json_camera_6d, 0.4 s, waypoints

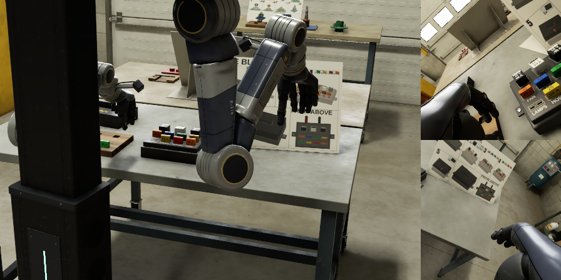R 185 -61 1415, -3 94 34, 44 -29 85, 96, tips 15 -12 123, 21 106 124, 4 106 125, -13 107 122, -28 104 102. L -250 -51 1823, 3 87 49, -26 48 -84, 19, tips 15 -30 124, 24 -64 126, 7 -64 125, -10 -40 65, -21 -39 59. Base. Camera 680, 3 -94 -34
{"right": {"position": [0.185, -0.061, 1.415], "rotation": [-0.897, -0.175, 0.407, 0.442, -0.290, 0.849], "gripper": 0.096, "thumb": [0.015, -0.012, 0.123], "index": [0.021, 0.106, 0.124], "middle": [0.004, 0.106, 0.125], "ring": [-0.013, 0.107, 0.122], "little": [-0.028, 0.104, 0.102]}, "left": {"position": [-0.250, -0.051, 1.823], "rotation": [0.964, 0.105, -0.244, -0.264, 0.480, -0.836], "gripper": 0.019, "thumb": [0.015, -0.030, 0.124], "index": [0.024, -0.064, 0.126], "middle": [0.007, -0.064, 0.125], "ring": [-0.010, -0.040, 0.065], "little": [-0.021, -0.039, 0.059]}, "base": [0.000, 0.000, 0.000]}

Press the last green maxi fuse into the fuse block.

{"right": {"position": [0.185, -0.061, 1.416], "rotation": [-0.897, -0.175, 0.407, 0.442, -0.291, 0.849], "gripper": 0.096, "thumb": [0.015, -0.012, 0.123], "index": [0.021, 0.106, 0.124], "middle": [0.004, 0.106, 0.125], "ring": [-0.013, 0.107, 0.122], "little": [-0.028, 0.104, 0.102]}, "left": {"position": [-0.319, -0.029, 1.839], "rotation": [0.958, 0.123, -0.258, -0.285, 0.493, -0.822], "gripper": 0.019, "thumb": [0.015, -0.029, 0.124], "index": [0.024, -0.064, 0.126], "middle": [0.006, -0.064, 0.125], "ring": [-0.010, -0.040, 0.066], "little": [-0.021, -0.039, 0.059]}, "base": [0.000, 0.000, 0.000]}
